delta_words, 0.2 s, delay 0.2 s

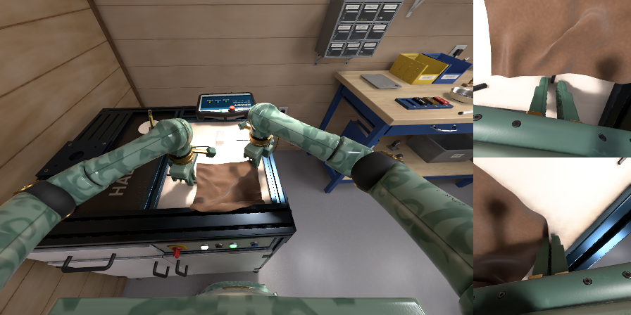R 74 467 376, 0 100 0, 60 0 80, 2. L -159 469 306, -1 100 0, -10 0 -100, 14. Base. Head 0 49. Camera 1388, 0 75 66, 100 0 0

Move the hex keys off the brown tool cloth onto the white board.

R open 3 L down 5 B500500500 E500500
